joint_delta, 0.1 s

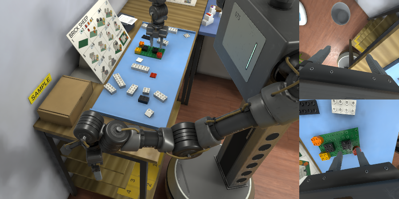R joints 80 88 -111 119 -62 -15 53, 285 -527 74, 0 0 -100, -90 43 0, 42. L joints 42 -9 1 69 -18 -113 22, 638 162 112, 0 0 -100, 0 -100 0, 110. Torso joints 805. Base. Camera 562 614 927, -14 -65 -75, -98 18 3

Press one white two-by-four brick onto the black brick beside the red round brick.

R558448443567479470530500 L501501500497500502500500 B500500500
